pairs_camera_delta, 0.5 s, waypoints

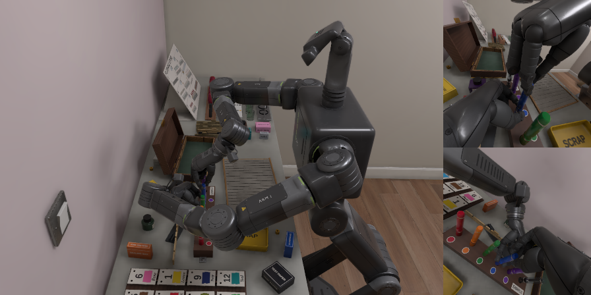R -62 127 1298, -2 83 55, -100 3 -8, 0, tips 6 38 124, 25 54 126, 7 45 76, -9 40 67, -21 39 60. L -67 194 1343, 73 57 37, -1 56 -83, 3, tips 15 -34 124, 16 -59 126, 7 -45 63, -10 -43 56, -22 -42 51. Base. Camera 980, 2 -83 -56

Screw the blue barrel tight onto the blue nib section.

R: position x=+1 y=+1 z=+0 rotation rx=+0.3 ry=-0.3 rz=-0.3 thumb thumb_x=+10 thumb_y=+4 thumb_z=-2 index index_x=-6 index_y=-5 index_z=-3 middle middle_x=+0 middle_y=+0 middle_z=+0 ring ring_x=+0 ring_y=+0 ring_z=+1 little little_x=+0 little_y=+0 little_z=+0 | L: position x=+1 y=+0 z=+1 rotation rx=+0.3 ry=+0.1 rz=-0.5 grip=-2 thumb thumb_x=+0 thumb_y=-9 thumb_z=-3 index index_x=+1 index_y=+9 index_z=-3 middle middle_x=+0 middle_y=+0 middle_z=+0 ring ring_x=+0 ring_y=+0 ring_z=+0 little little_x=+0 little_y=+0 little_z=+0
